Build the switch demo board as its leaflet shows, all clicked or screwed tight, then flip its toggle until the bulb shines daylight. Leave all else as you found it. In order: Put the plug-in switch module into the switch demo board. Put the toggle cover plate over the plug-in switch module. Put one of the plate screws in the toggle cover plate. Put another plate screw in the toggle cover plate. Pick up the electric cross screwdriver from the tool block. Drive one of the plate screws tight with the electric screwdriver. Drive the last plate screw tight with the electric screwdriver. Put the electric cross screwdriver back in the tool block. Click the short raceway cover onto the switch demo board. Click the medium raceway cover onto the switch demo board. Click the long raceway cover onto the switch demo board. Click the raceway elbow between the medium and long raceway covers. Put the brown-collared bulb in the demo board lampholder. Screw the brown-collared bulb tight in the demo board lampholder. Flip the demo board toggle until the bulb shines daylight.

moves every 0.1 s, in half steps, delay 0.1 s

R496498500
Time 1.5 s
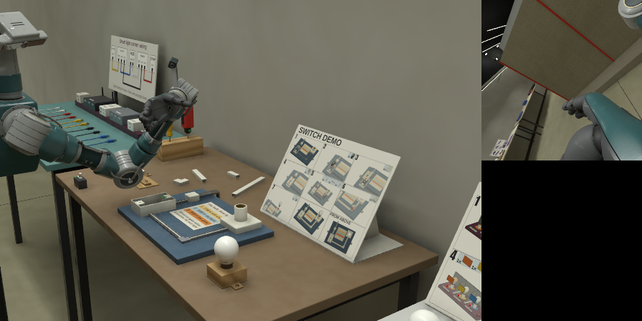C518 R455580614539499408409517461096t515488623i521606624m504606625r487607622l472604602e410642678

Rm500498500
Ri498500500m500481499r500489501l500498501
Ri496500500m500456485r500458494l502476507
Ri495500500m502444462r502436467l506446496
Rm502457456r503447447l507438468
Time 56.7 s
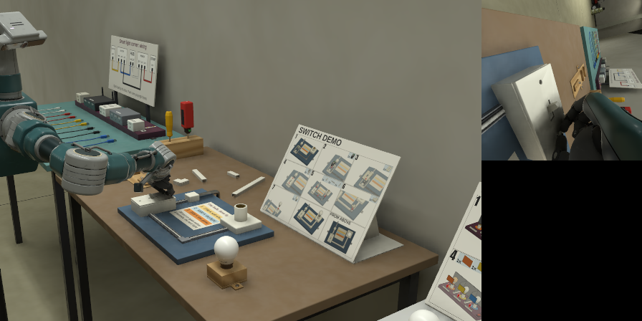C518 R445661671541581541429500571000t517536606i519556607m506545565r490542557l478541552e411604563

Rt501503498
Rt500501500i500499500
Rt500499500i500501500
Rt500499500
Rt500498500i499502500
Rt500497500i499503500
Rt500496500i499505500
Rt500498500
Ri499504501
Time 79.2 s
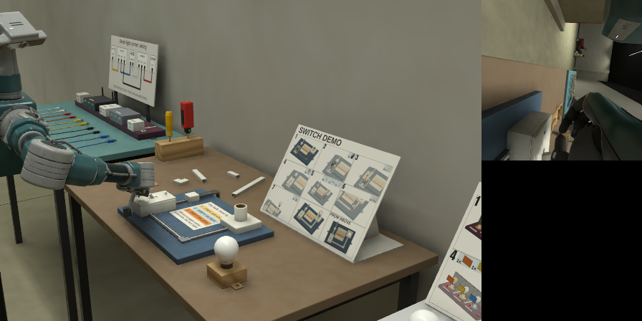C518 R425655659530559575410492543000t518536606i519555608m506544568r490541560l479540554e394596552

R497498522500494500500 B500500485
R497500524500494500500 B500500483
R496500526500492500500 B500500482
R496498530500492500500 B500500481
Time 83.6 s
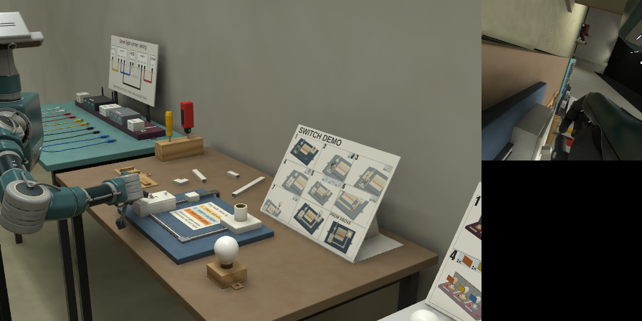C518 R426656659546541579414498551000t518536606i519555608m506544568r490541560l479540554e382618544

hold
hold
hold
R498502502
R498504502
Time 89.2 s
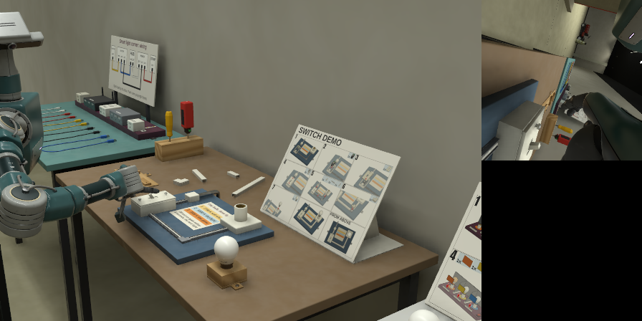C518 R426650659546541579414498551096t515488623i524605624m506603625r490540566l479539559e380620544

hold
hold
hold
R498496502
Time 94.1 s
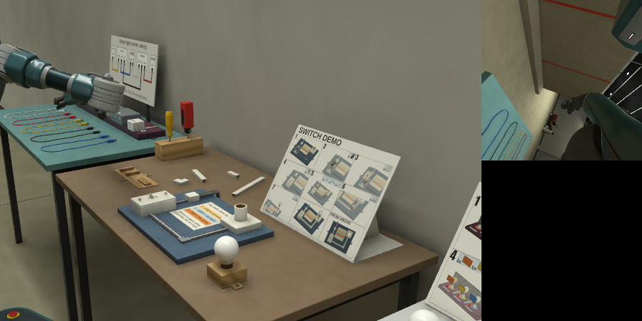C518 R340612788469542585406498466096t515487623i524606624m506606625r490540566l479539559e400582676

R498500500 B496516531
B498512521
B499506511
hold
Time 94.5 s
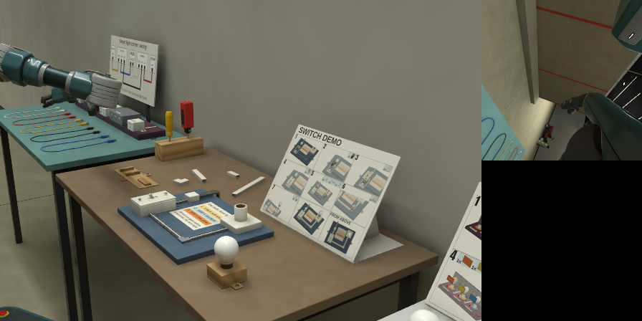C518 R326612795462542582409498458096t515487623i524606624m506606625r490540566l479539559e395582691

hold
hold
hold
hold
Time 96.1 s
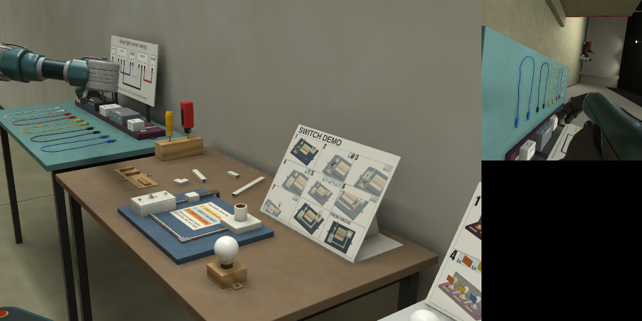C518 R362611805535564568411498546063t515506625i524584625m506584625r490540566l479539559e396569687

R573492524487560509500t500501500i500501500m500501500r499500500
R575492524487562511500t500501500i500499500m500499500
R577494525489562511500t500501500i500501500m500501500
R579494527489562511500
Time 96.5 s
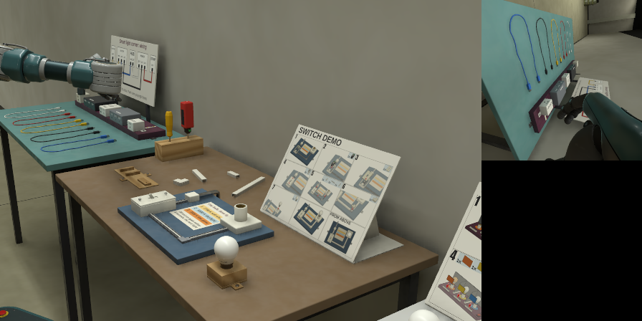C518 R377610809552572545436498577061t515508625i523584625m506584625r490540566l479539559e397571692

R579494527491560514500
R577494527493560516500
R579494525495560516500
R579494525497560516500
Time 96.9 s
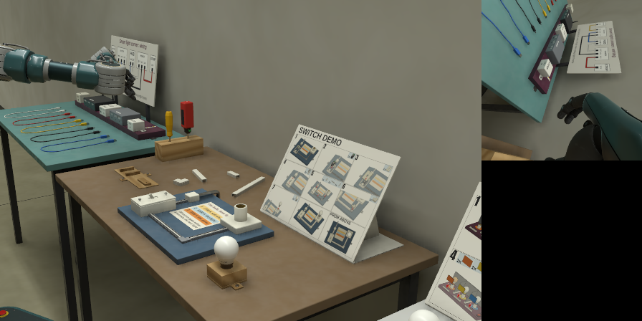C518 R395609814557581516476498597060t515509625i523584625m506584625r490540566l479539559e397573703

R581494523497560518500
R581496523499560518500
R581496525503560516500
R579496523505560516500
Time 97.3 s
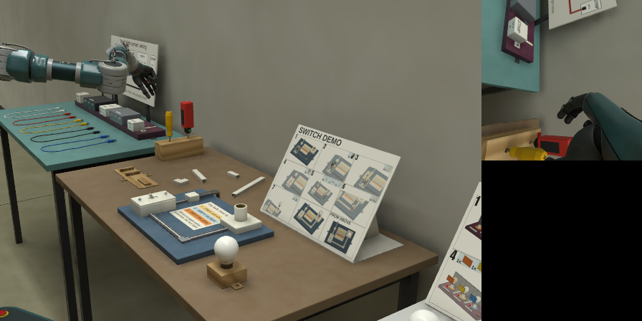C518 R413609819547588491521499598060t515509625i523584625m506584625r490540566l479539559e396575716

R581494523507560514500
R581498521507560514500
R581500521509560515500
R577504521511556513500
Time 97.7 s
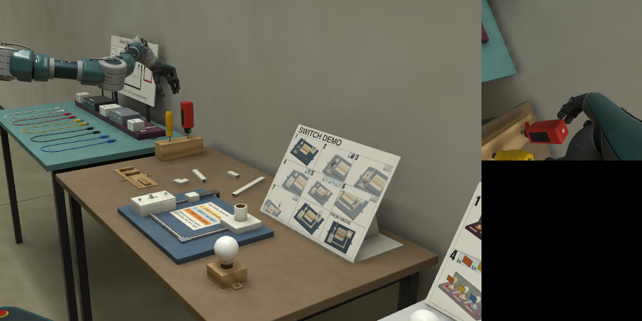C518 R432608824529593478562499579060t515509625i523584625m506584625r490540566l479539559e392574730

R569510518510550509500
R549510511508538506500
R530506506506526504500
R512504501
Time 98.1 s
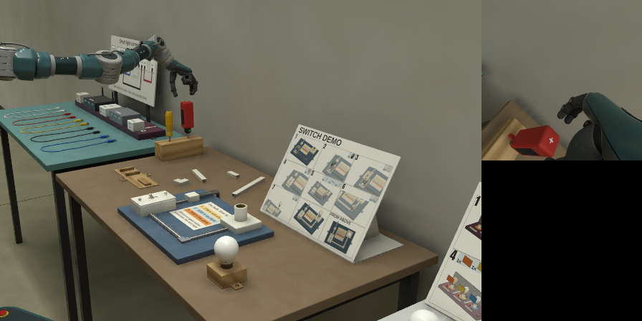C518 R445609827514596477584500554060t515509625i523584625m506584625r490540566l479539559e385571746

hold
hold
hold
hold
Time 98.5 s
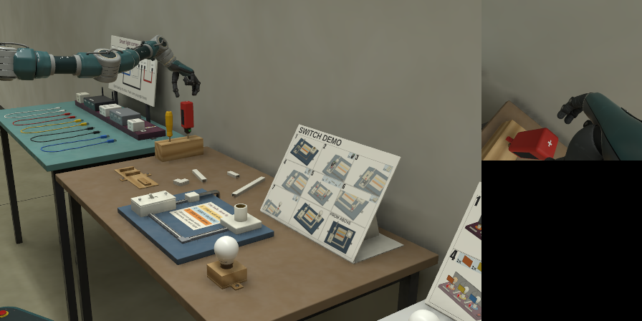C518 R446610827513597478586500551060t515509625i523584625m506584625r490540566l479539559e383570749

R494500498
R494500496
hold
hold
hold
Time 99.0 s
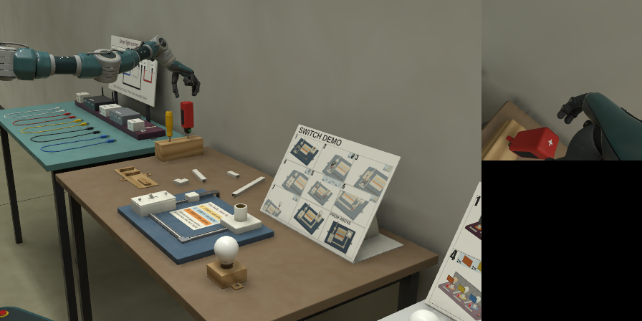C518 R446610827513597478586500551060t515509625i523584625m506584625r490540566l479539559e383570749

R494508496
R494520496
R498534494500498500500
R498540492
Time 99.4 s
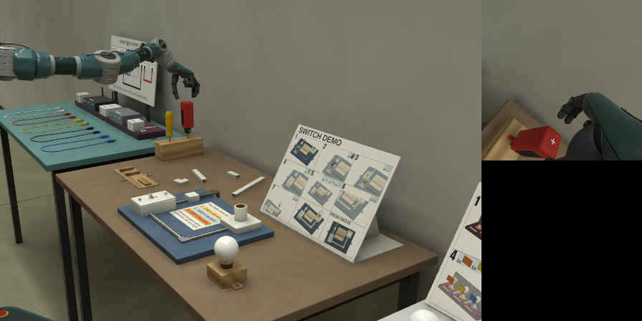C518 R446613827513597478586500551060t515509625i523584625m506584625r490540566l479539559e383572748

R498542492500498500500e500514494
R498538492e498512496
R498534494
R496530496t500502500i500498500m500497500
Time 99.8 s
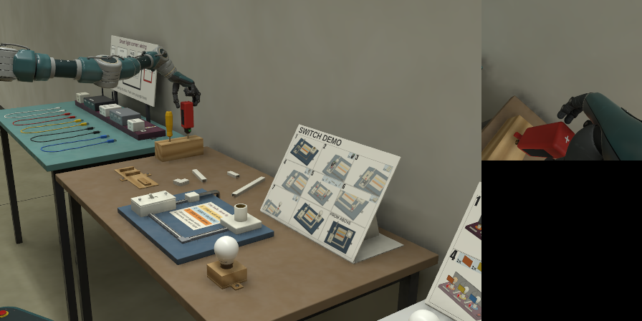C518 R447623825514597478585500553060t515509625i523584625m506584625r490540566l479539559e384576747

R496522496t500504500i500495500m500495500
R496512496t500504500
R496506496t500504500i500495500m500495500
Rt500504500i500495500m500495500
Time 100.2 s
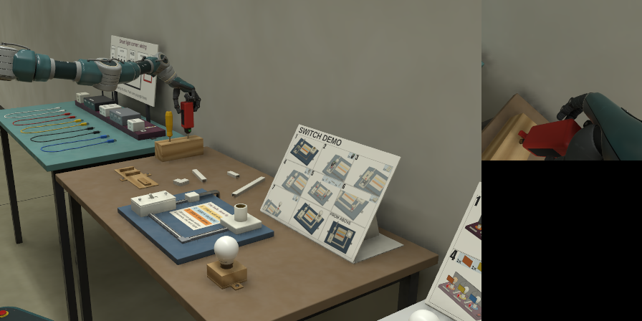C518 R447626825514597478585500553054t515512625i523581626m506580625r490540566l479539559e383577747

Rt500499500i500495500m500495500
Ri500495500m500495500
Ri500495500m500495500
Ri500495500m500495500
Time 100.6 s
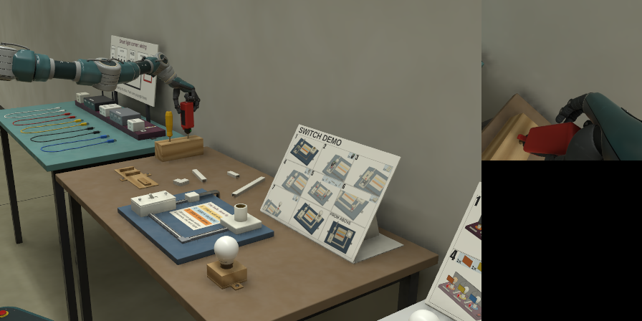C518 R447626825514597478585500553047t515513625i523575626m506574625r490540566l479539559e383577747

Ri500495500m500495500
Ri500495500m501500500
Ri500494500
Ri500494500m500501500
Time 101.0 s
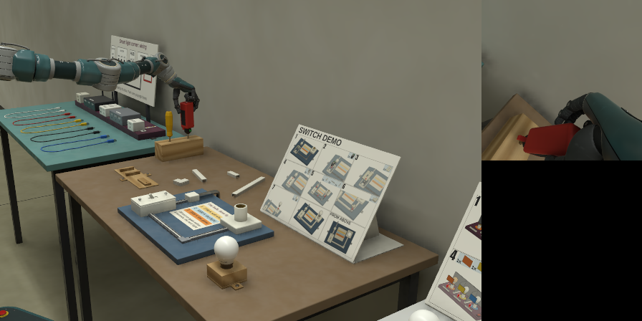C518 R447626825514597478585500553043t515512625i523569626m506571626r490540566l479539559e383577747

Rt500503500i500499500m500499500
Rt501521497i499492497m499490497r500501499l500500499
Rt503539490i498483494m499482493r500500497l500500498
Rt505550481i497476490m499477489l501500497
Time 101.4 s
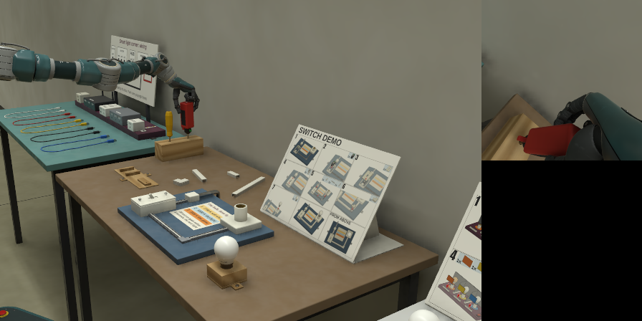C518 R447626825514597478585500553040t515513625i524566626m507571625r490540565l479539559e383577747

Rm499478490r500500497
Rt504550480i496474490m499477490r500500497l501501497
hold
Rr500500497l500500498
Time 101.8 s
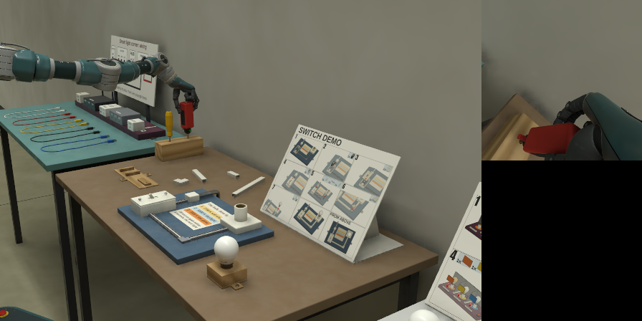C518 R447626825514597478585500553037t516515625i525565625m507568624r490541562l479539556e383577747

Rl500500498
hold
Rr500501497l500501498
hold
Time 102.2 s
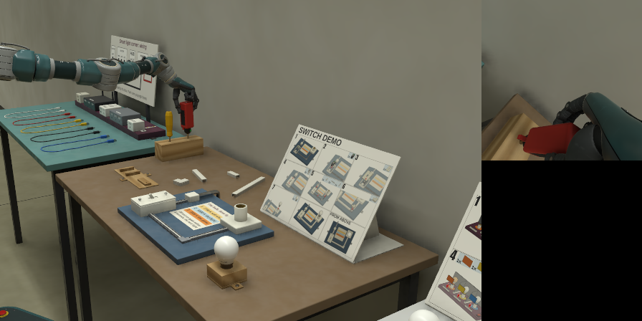C518 R447626825514597478585500553036t516515625i525565625m508568625r490541560l479540554e383577747

hold
Rr500501497l500501499
hold
hold
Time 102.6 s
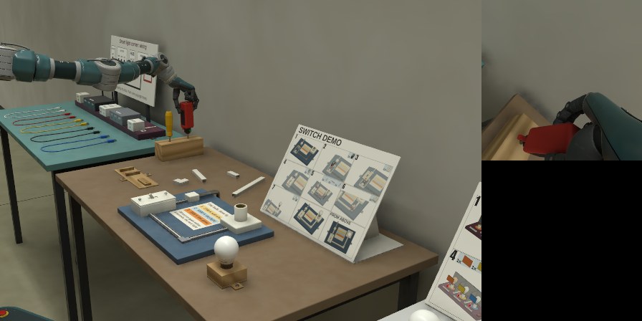C518 R447626825514597478585500553036t516515625i525565625m508568625r490542558l478541552e383577747

hold
hold
hold
hold
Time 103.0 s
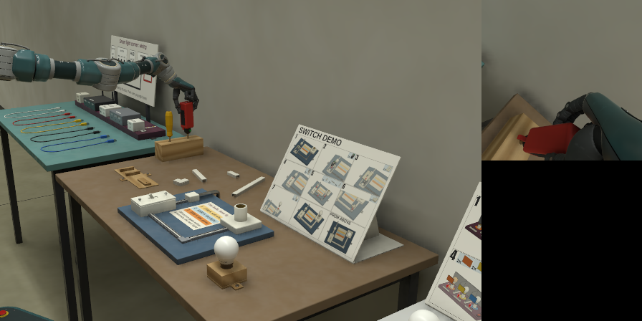C518 R447626825514597478585500553036t516515625i525565625m508568625r490543557l478541552e383577747

hold
hold
hold
hold
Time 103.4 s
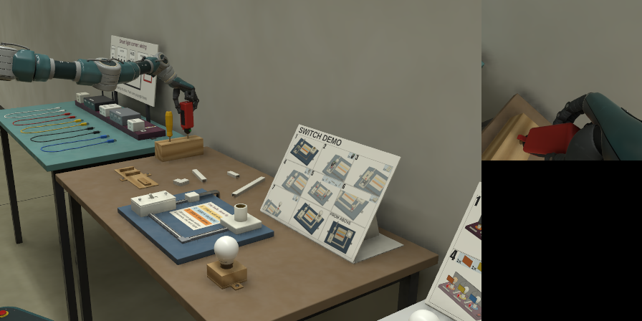C518 R447626825514597478585500553036t516515625i525565625m508568625r490543557l478541552e383577747

hold
R496498496
R496486496
R496466496
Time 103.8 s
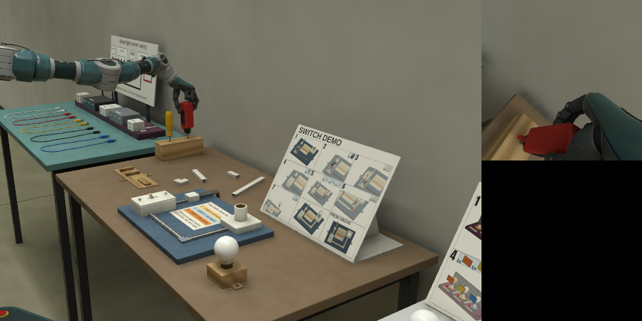C518 R447626825514597478585500553037t516515625i525565626m508568625r490543557l478541552e383577746

R494444498t503546483i495477490m497479491l500501499
R492424494t504549480i495474489m497477490
R493416488
R496420466
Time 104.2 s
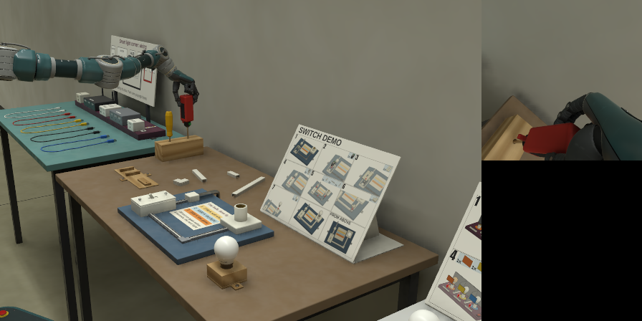C518 R447617825514597478585500553037t516516624i524566626m507569625r490543556l478542551e385574745

R495430442e531478442
R495446412
R494464393
R493484383
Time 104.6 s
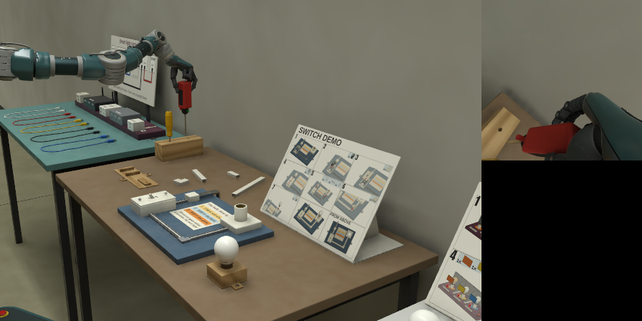C518 R446602813514597478585500553036t516516624i527565626m508569625r490543556l478542551e392570732

R493498379
R493502377
R493504377
R491504379e495480376
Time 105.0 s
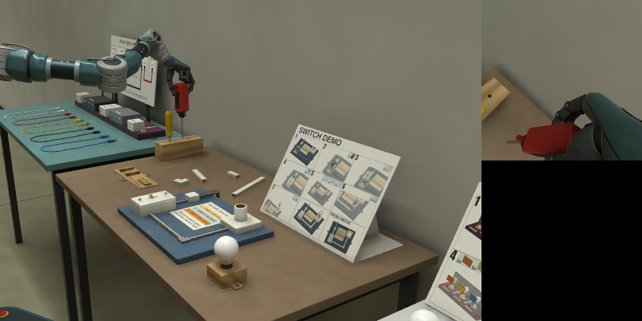C518 R446601787514597478585500553036t516516624i527565626m508569625r490543556l478542551e397571705

R493504379500500500500e487468379
R493504379
R493504379
R493504379
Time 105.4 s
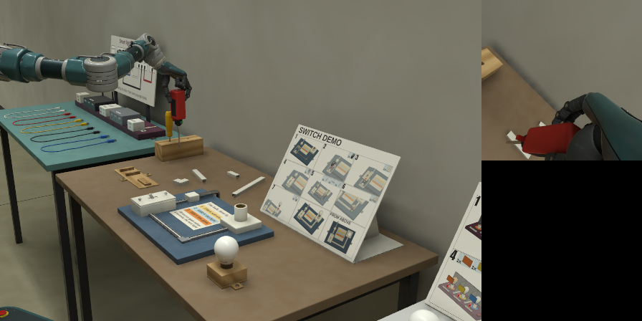C518 R445603761514597478585499553036t516516624i527565626m508569625r490543556l478542551e394565678

R493504379498498502500
R493504379
R493504379t505549480
R493504379
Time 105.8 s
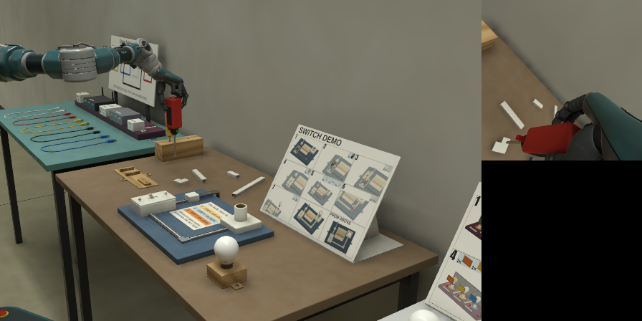C518 R444605735514597478584500554036t516516624i527565626m508569625r490543556l478542551e384554655

R493504379e428460428
R493504381
R493504381
R493504379t506549480i493473489
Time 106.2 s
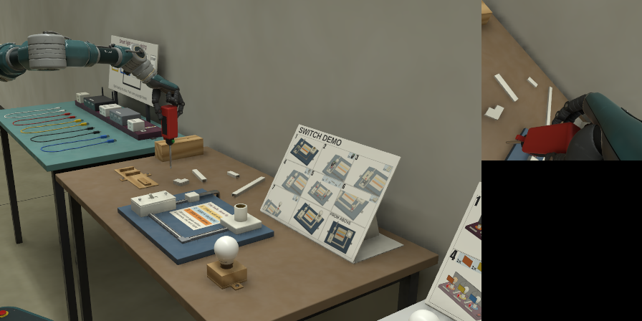C518 R443607708514597478584500554036t516516624i527565626m508569625r490543556l478542551e368544639

R493504381
R493504387
R494502397
R494502424t499548480m500480490e463504480
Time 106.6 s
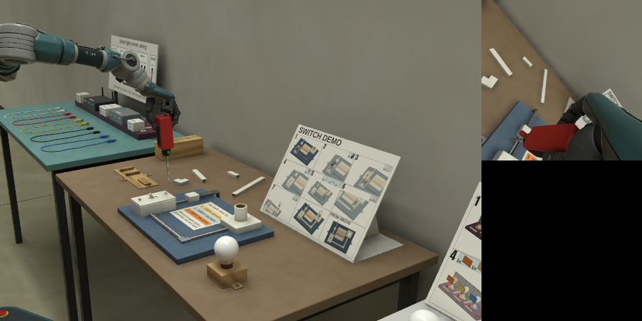C518 R442608682514597478585500553035t521517624i517567626m505566625r490543556l478542551e353538630

R497500452e479510487
R499498480t496548480i503471488m500481491e494506496
R498498498e502502500
R498498504t495548481e506502502
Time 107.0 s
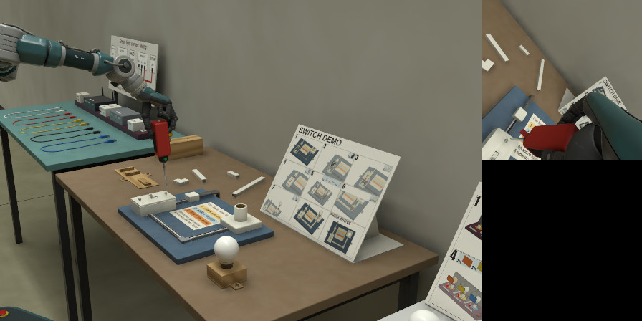C518 R442609670514597478585500553035t522517624i519567626m505566625r490543556l478542551e346538627

Ri494473488m499478490e506502502
Ri492475489
hold
Rt508549481
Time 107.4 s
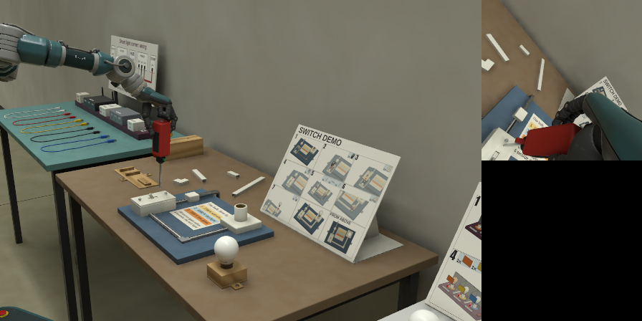C518 R442609670514597478585500553036t510516624i526564626m509569626r490543556l478542551e346538627

R502498506498498498500
R504500508498498496500
R505502510498500494500t510549481m497476489
R505504510498500494500
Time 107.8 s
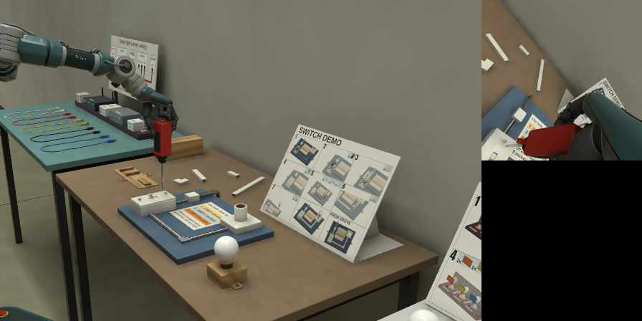C518 R443609670515596478584499554036t510516624i522565626m508569626r490543556l478542551e347538627

R502504506498500496500
R500504504
hold
hold
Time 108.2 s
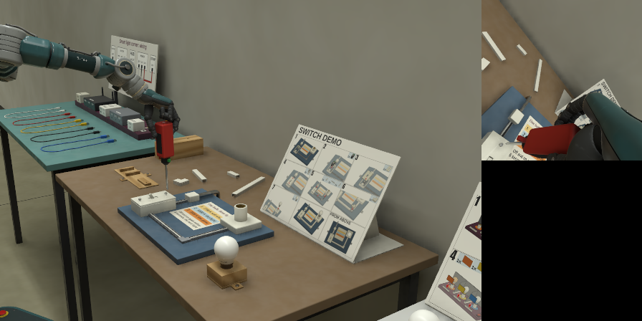C518 R444611671518596477584497554036t513516624i522565626m507568626r490543556l478542551e348539627

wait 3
R498498504
R500496506t508549480
hold
hold
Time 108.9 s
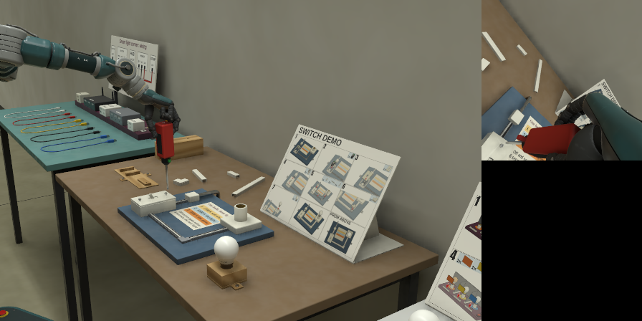C518 R444610672518596477584497554036t515516624i522565626m507568626r490543556l478542551e348539627

hold
R494496500
R490496499
R490496499t502550480m498479490
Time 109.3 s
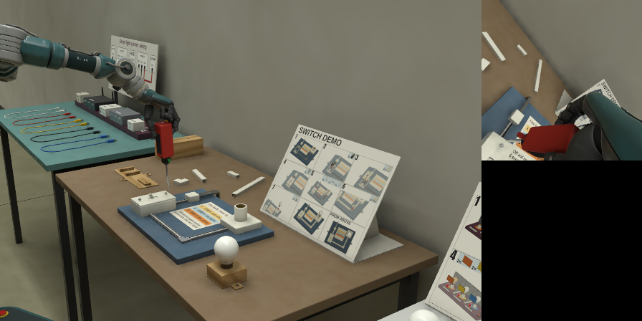C518 R444610671518596477584497554036t518515624i522566626m507567625r490543556l478542551e348539627

R490496499
R494498500
R496502502
hold
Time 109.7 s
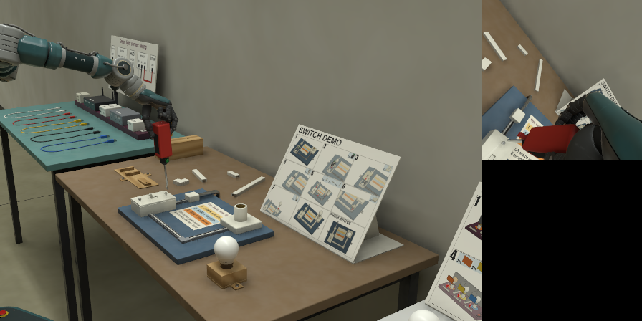C518 R443610671518596477584497554036t517516624i521566626m504567625r490543556l478542551e346538627

Rt501549480
hold
hold
R500496504496500502500
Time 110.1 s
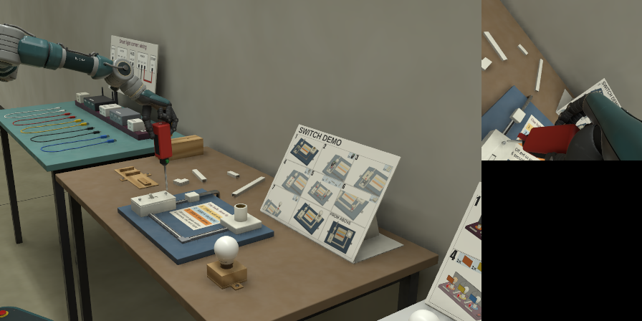C518 R443611671518596477584497554036t516516624i521566626m504567625r490543556l478542551e347538627

R502494508494500504500
R503494510494500504500
R503494510494500504500t501549481
R500498506496500504500
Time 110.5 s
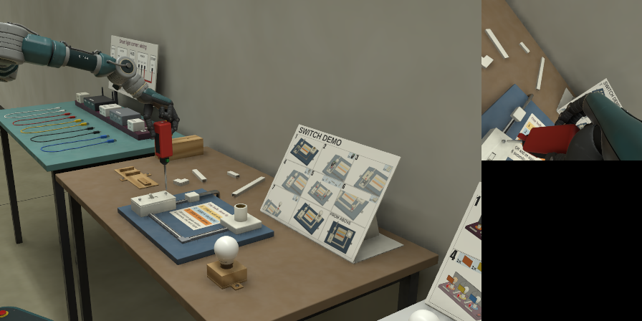C518 R444610672515595473584502554036t515516624i521566626m504567625r490543556l478542551e349537629

R498502504
hold
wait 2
R498500504
R498502506
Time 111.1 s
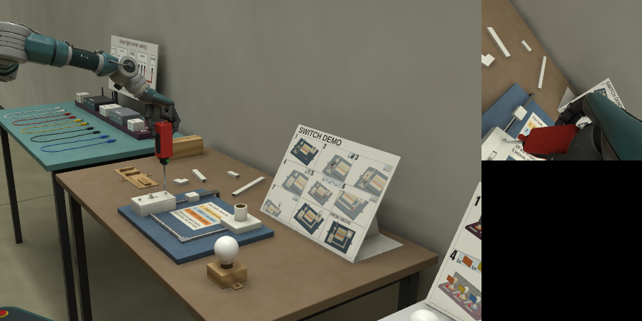C518 R444611672514595472584503554036t514516624i521566626m504568625r490543556l478542551e350537629

R500504508
R500504508
R498506506t501549481m501478489
R498506502
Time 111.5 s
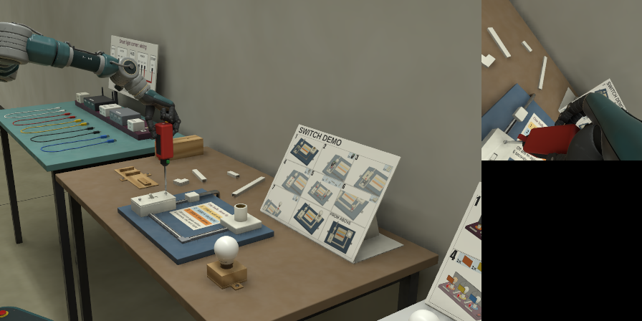C518 R444612673514595472584503554036t514516624i521566626m504568625r490543556l478542551e351538629

R498506502
R498504502
hold
hold
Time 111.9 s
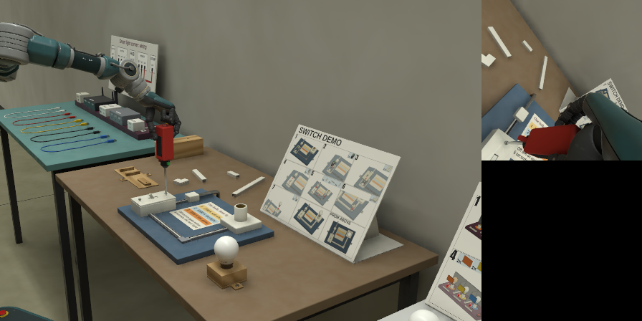C518 R444613673515595472584503554036t511516624i521565626m504568625r490543556l478542551e352538629

hold
R498508500
R498514500
R498516500
hold
